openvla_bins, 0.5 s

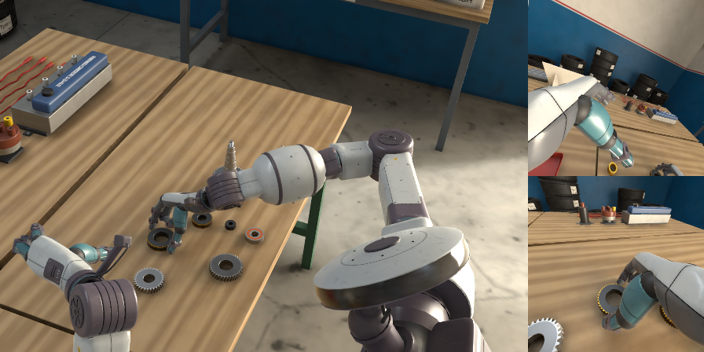R -271 158 1810, -43 84 34, -59 -54 60, 53, tips 23 7 153, 21 107 154, 8 55 93. L -352 124 1243, -1 -12 99, 97 26 4, 119, tips 21 13 152, 30 -130 154, 6 -130 154. Camera 1293, 7 -78 -62

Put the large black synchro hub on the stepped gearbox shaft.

128 128 128 128 127 128 101 128 132 128 128 120 128 128 128 128 128 128 128 128 128 128 255 128 128 128 128 128 128 128 128 128
